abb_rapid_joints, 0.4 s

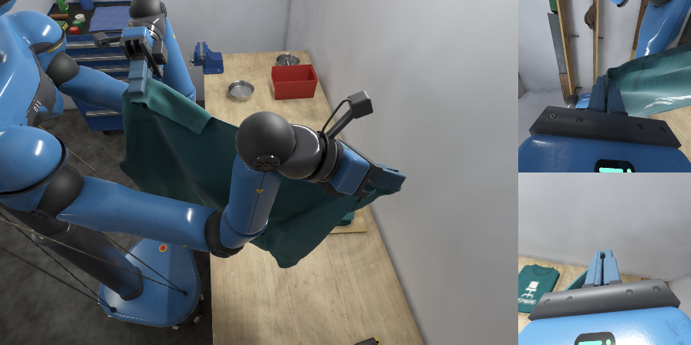R joints 31 74 100 12 -109 151, 642 -500 1621, 86 -28 -42, -8 -90 42, 6. L joints -30 65 124 79 -104 92, 304 -159 1620, -28 -94 -20, 17 16 -97, 8. Torso joints 804. Base. Camera 347 -662 1991, 23 54 -81, 93 -36 3
T_ROB_R: MoveAbsJ [30.9,74.1,99.5,12.3,-108.8,150.5], vmax, fine, tool0;
T_ROB_R: g_MoveTo 6.5;
T_ROB_L: MoveAbsJ [-30.0,64.6,124.3,78.8,-103.6,92.3], vmax, fine, tool0;
T_ROB_L: g_MoveTo 8.3;
Set_torso [804.4];
Set_base [0.0,0.0,0.0];

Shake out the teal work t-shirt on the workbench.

T_ROB_R: MoveAbsJ [30.9,74.0,99.5,12.3,-108.8,150.6], vmax, fine, tool0;
T_ROB_R: g_MoveTo 6.0;
T_ROB_L: MoveAbsJ [-30.0,64.6,124.3,78.7,-103.5,92.4], vmax, fine, tool0;
T_ROB_L: g_MoveTo 6.7;
Set_base [0.0,-0.1,0.0];
